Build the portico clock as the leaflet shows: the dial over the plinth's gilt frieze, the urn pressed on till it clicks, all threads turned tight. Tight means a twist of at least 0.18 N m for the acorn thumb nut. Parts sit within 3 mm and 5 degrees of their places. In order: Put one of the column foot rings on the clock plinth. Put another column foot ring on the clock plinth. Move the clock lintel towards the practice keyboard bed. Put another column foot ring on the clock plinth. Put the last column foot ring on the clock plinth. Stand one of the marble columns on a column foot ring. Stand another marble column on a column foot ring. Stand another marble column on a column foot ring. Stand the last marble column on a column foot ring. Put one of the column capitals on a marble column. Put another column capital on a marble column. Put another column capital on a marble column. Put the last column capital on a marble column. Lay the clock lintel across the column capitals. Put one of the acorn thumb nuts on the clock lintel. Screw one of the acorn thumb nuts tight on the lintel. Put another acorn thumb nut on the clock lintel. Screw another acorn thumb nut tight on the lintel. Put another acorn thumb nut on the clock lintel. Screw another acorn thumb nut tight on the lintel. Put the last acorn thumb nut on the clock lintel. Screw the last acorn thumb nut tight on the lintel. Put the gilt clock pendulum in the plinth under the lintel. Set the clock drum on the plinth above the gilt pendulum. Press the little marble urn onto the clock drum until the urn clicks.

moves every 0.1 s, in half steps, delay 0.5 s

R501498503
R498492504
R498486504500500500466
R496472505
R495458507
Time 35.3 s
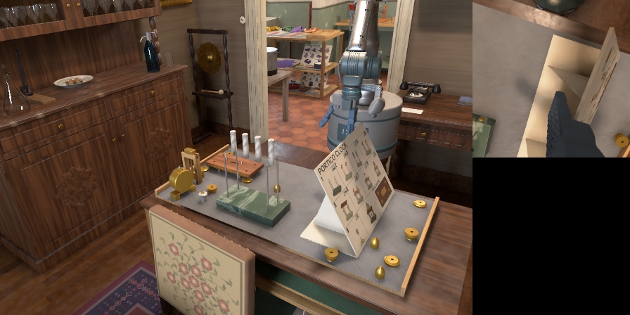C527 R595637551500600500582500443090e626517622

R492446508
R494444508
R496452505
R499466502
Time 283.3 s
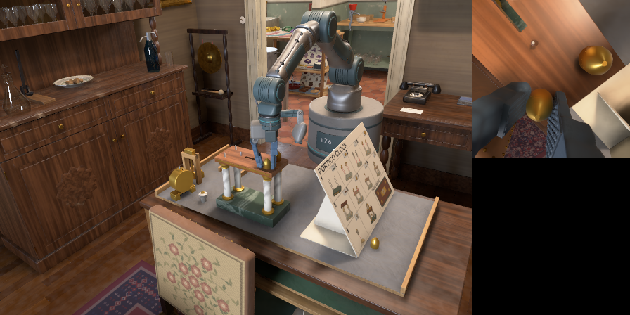C527 R521643509500600501597500475023e572546582

R493500501500616500500
R492500503500614500500
R493500506500614500500
R494500508500616500500
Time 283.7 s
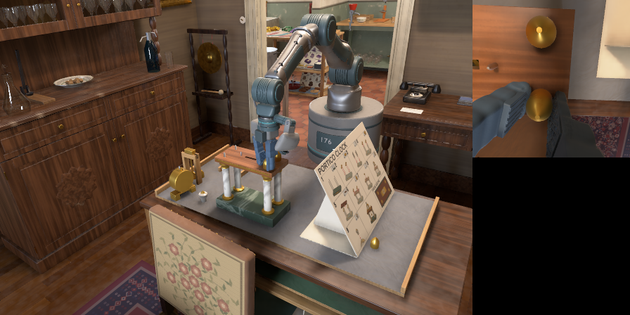C527 R520643507500600501548500412023e571548581

R494500508500616500500
R497500512500614500500
R499500513500614500500
R501500513500614500500
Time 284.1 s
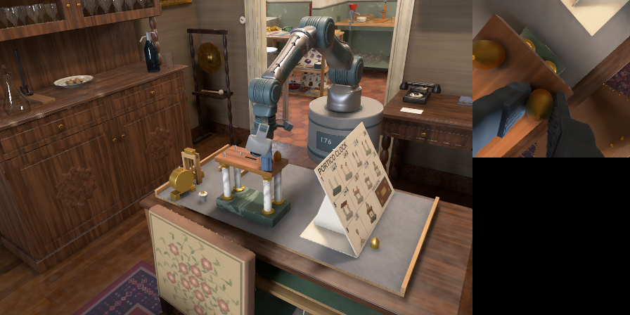C527 R517643507500600500468500405023e570550581

R502500512500612500500
R504500510500592500500
R503500508502568501511
R505500504503536499500
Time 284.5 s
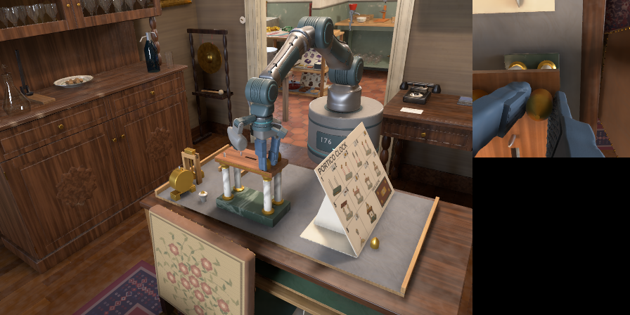C527 R516643508500600500409500458023e569549582

R504500502501514498500
hold
R504496502499494502500
R500496500499474502500
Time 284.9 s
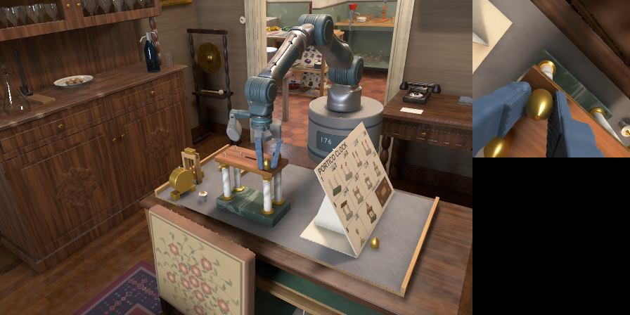C527 R516643510500600500404500528023e569547583

R498496499500450500500
R498496495500420500500
R500496489500398500500
R504496486500386500500
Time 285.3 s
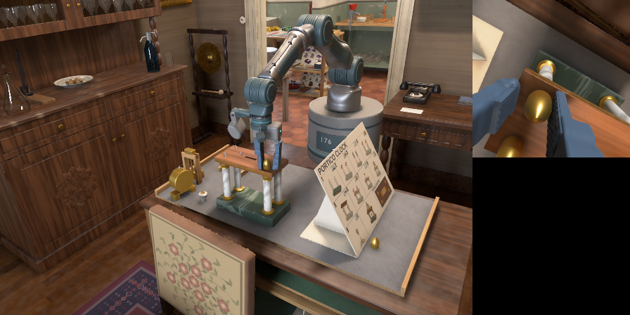C527 R516643510501600500408500539034e569548583

R507496488498382499500
R510498491498382499500
R512498492500384500500
R516498494500384500500
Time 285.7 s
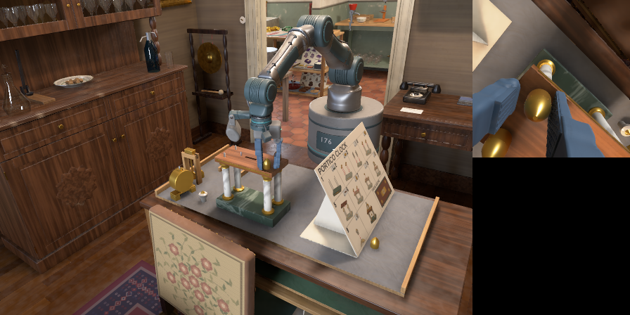C527 R515643509500600500400500498034e569549582

R517498496498384499500
R514496502498384499500
R516496504500384500500
R515498506500382500500
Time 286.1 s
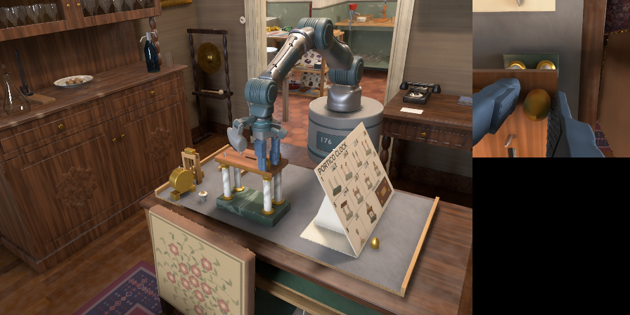C527 R516643507500600500435501424034e569551581

R516498509498382499500
R512496512498384499500
R511496515500384500500
R508498516500384500500
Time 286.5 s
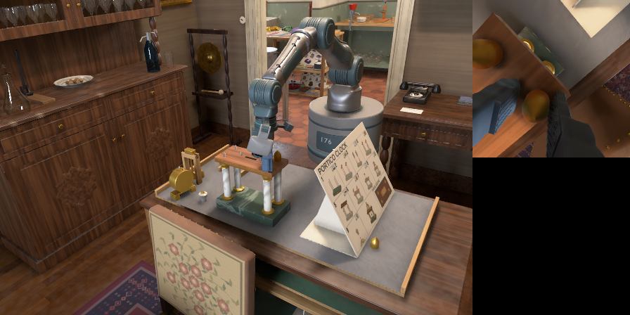C527 R519643506500600500512500401034e571549581

R506498516500384500500
R501496518500384500500
R498496516500382500500
R495498517500382500500
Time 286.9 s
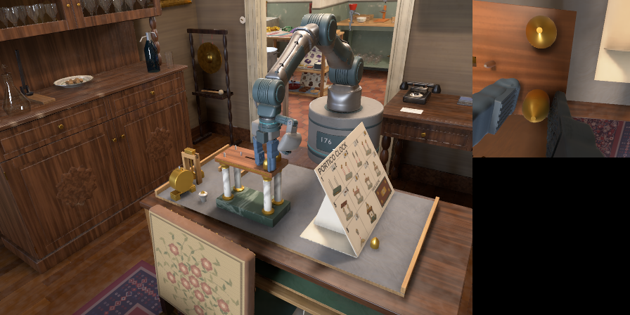C527 R522643507500600500582500442034e572546582

R494498515500384500500
R490496513500384500500
R489496511500384500500
R488498508500384500500
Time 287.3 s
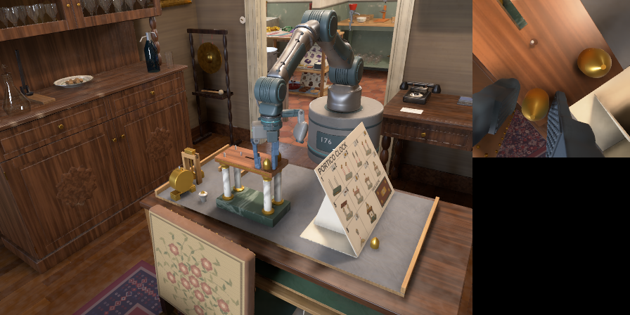C527 R522643510500600500598500521034e573544584

R488498504500384500500
R487498501499382502500
R487498499499386502500
R493498497499406502500
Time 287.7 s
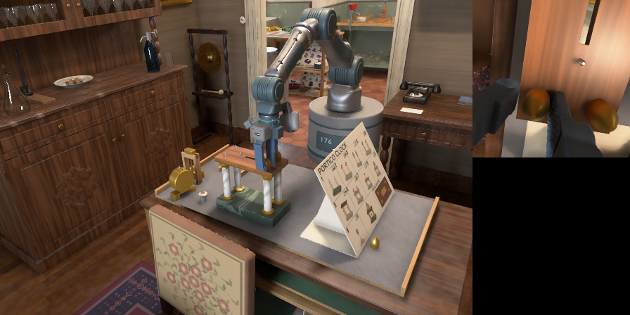C527 R520643513501600500550500587034e571543585

R497498492500432500500
R500496496500464500500
R503498499500486500478
hold
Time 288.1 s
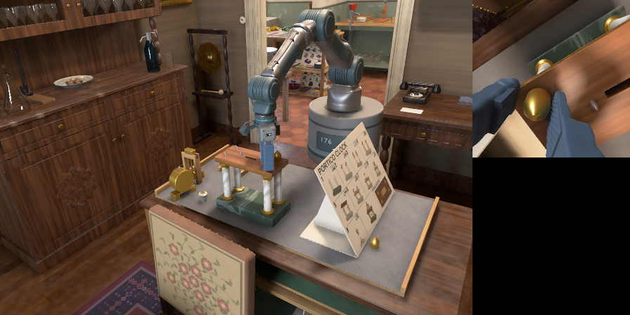C527 R518643513500600500469500595034e570545585

hold
hold
hold
hold
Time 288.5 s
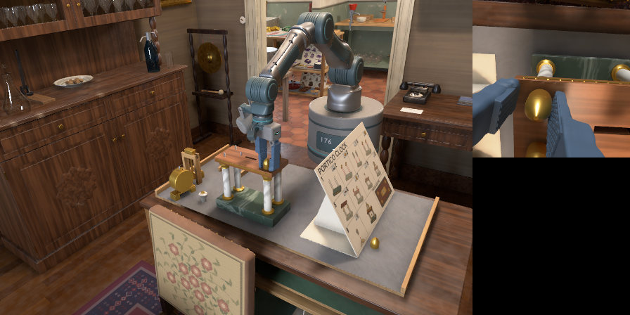C527 R516643512501600500433500574034e569546584

R505496504498524499500
R507496505498552499500
R511496505500582500500
R513496505500602500500
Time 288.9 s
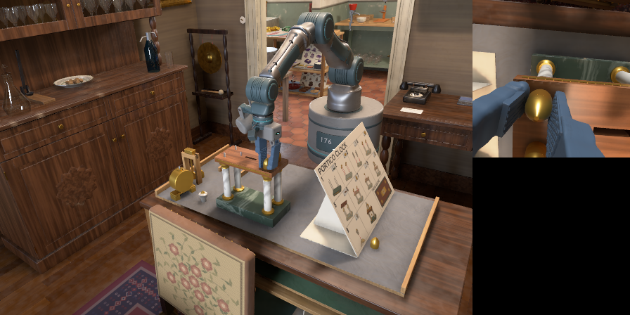C527 R516643512500600501433500574024e570546584

R514496504500614500500
R514496502500616500500
R514496497500616500500
R512496496500616500500
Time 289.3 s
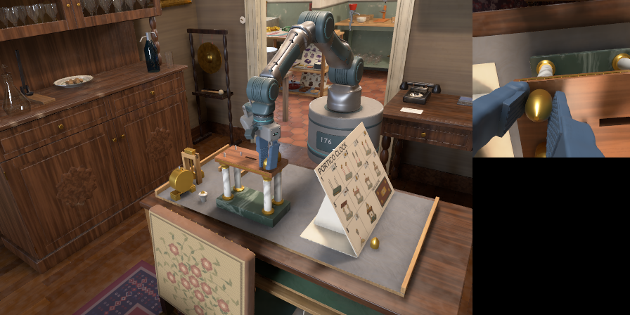C527 R517643512500600500460500592024e570545585

R511498494498616499500
R509498493498616499500
R508498490498618499500
R504498491498618499500
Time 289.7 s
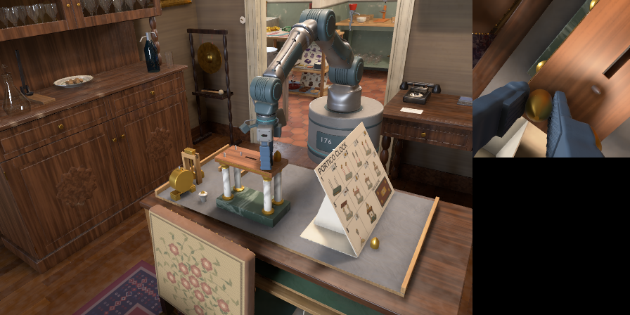C527 R520643512500600500540500592024e572544585

R502498490498616499500
R499498491498616499500
R497496492500618500500
R495496491500618500500
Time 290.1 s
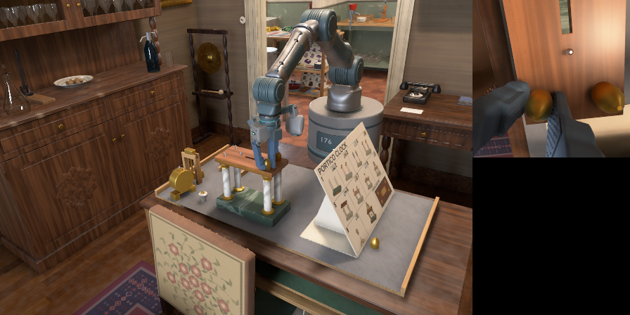C527 R521643510500600501595500532024e572544584

R493496495500616500500
R493498497499616502500
R492498499499616502500
R491498501499618502500
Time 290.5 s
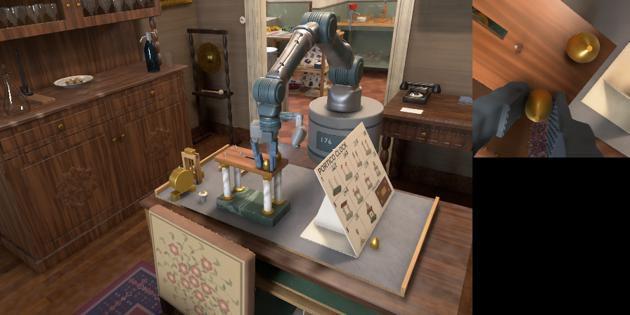C527 R521643508500600501587500451024e572547582

R490498504500618500500
R491498507500616500500
R492498510502616501500
R494498510502616501500
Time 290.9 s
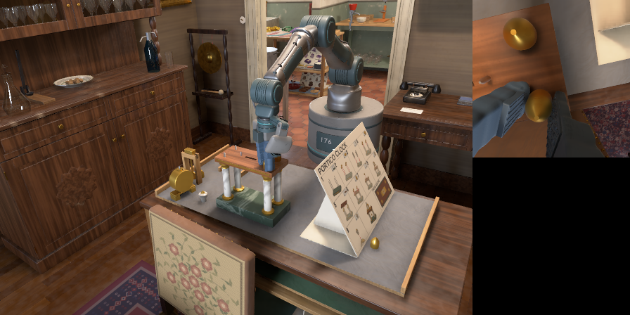C527 R519643506501600500523500403024e571549581

R495498513502618501500
R496498514502616501500
R500498515502616501500
R503498514502612501500
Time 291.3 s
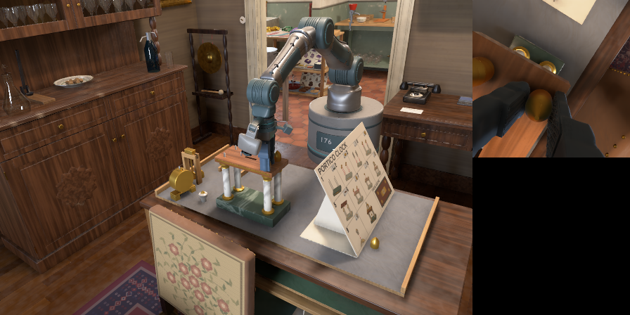C527 R517643507501600500443500418024e569550581

R504498512500594500500
R505498509500570500510
R504498506501538498500
hold
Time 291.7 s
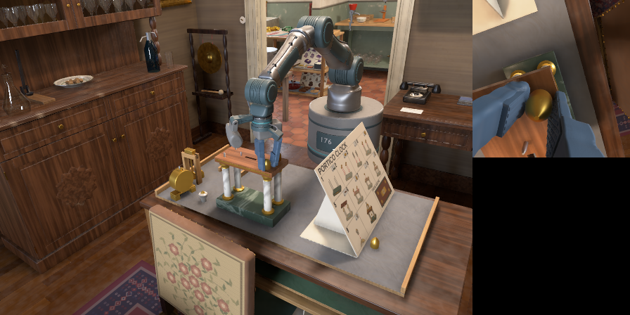C527 R515643509500600500401500487024e569549583

hold
R504496502499496502500
R500496500499476502500
R497496497500452500500
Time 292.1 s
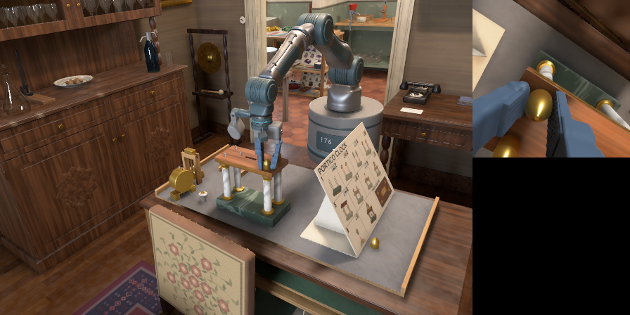C527 R516643511500600500408500538034e569547583

R497496492500420500500
R498498488500396500500
R505496489500386500500
R507496488500384500500
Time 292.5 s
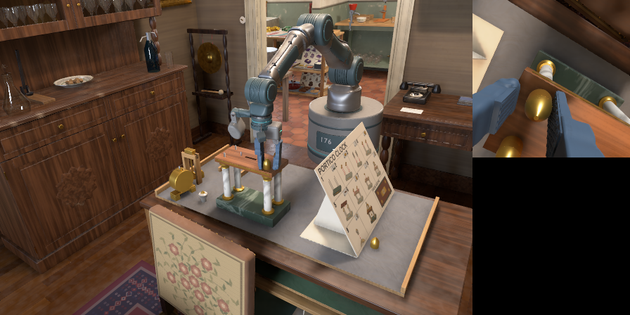C527 R516643511500600500406500533034e569547584

R511498489500384500500
R512498492498382499500
R515496495498382499500
R516496498497384501500
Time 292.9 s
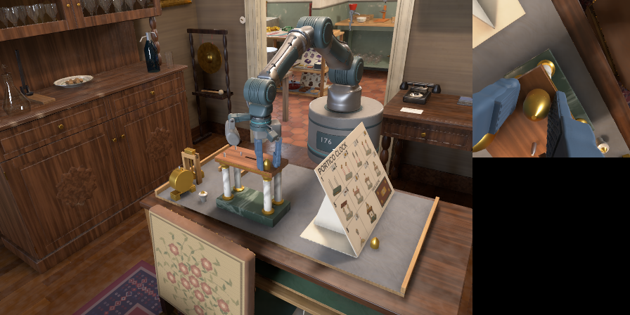C527 R515643508501600501406501467034e568550582

R517496501499384502500
R516498502500384500500
R515498506501384498500
R514498508500384500500
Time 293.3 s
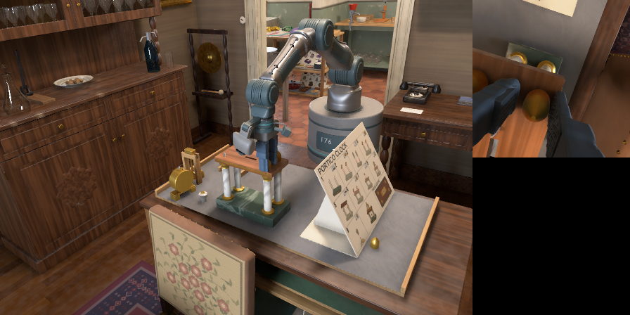C527 R517643506501600501461501408034e569551581

R512496512498382499500
R512496514500382500500
R508498516500384500500
R506498518500384500500
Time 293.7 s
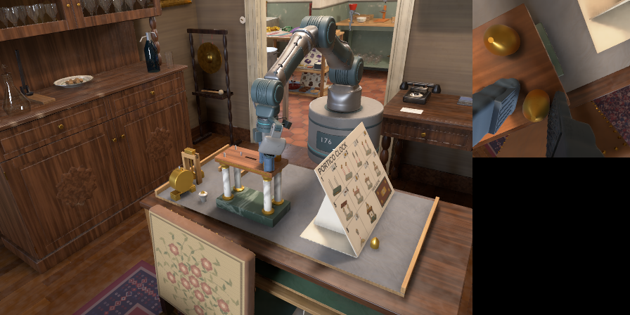C527 R520643506500600500542500409034e571549581

R501496518500384500500
R498496516500384500500
R496498516500384500500
R494498515500384500500
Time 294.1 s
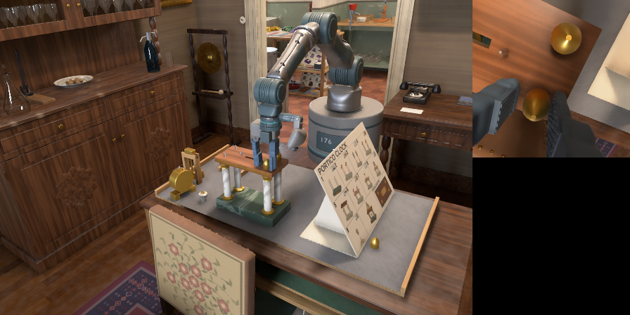C527 R522643508500600500595500470034e573545583

R490498513500382500500
R489496511500382500500
R488498508500384500500
R487498505500384500500
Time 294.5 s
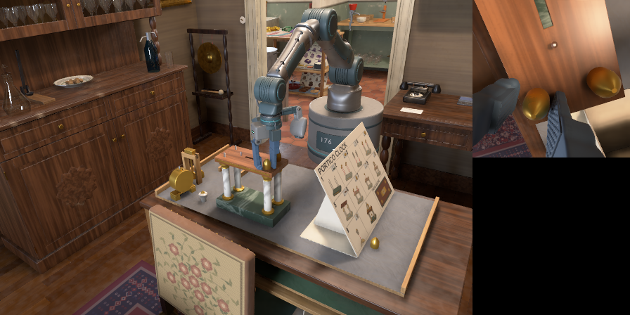C527 R522643511500600500586500550034e572543584

R487498501499384502500
R487496499499386502500
R493498497499406502500
R496498494500432500500
